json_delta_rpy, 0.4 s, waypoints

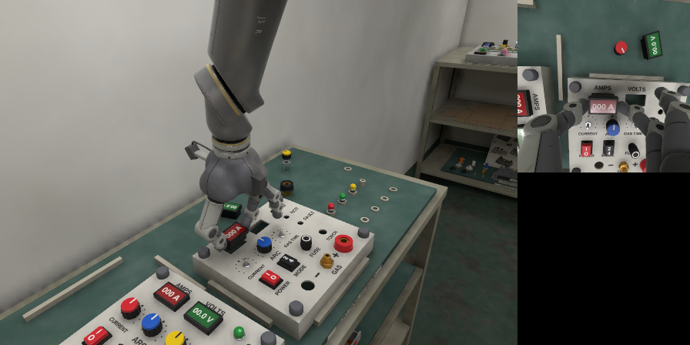R 579 153 95, 14 -6 -99, 2 -100 6, 46, tips 0 -37 176, 30 95 176, 0 33 177, -30 94 176. Base. Camera 179 510 501, 60 -65 -48, -75 -66 -5

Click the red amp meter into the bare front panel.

{"arm": {"position": {"x": -0.8, "y": 0.7, "z": -2.4}, "rotation": {"roll": 0.0, "pitch": -0.5, "yaw": -0.9}, "grip": 0.21, "thumb": {"thumb_x": 0.0, "thumb_y": 14.3, "thumb_z": -3.8}, "index": {"index_x": 0.0, "index_y": -0.1, "index_z": 0.1}, "middle": {"middle_x": 0.0, "middle_y": -20.1, "middle_z": -5.5}, "ring": {"ring_x": 0.0, "ring_y": 0.1, "ring_z": -0.1}}}
